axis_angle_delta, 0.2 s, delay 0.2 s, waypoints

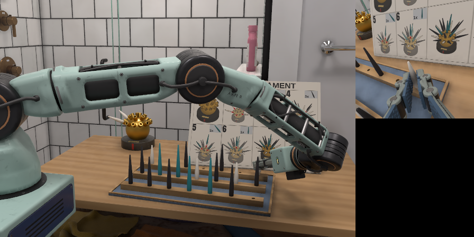R 518 -466 56, 76 50 -41, 55 -84 0, 11. Base. Camera -542 -450 425, 95 21 -22, 21 -98 0

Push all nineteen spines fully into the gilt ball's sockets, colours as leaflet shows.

position: 0.2 0.4 7.3; rotation: -0.79 -0.23 -0.57 0.5; gripper: 0.0
base: 0.0 0.0 0.0
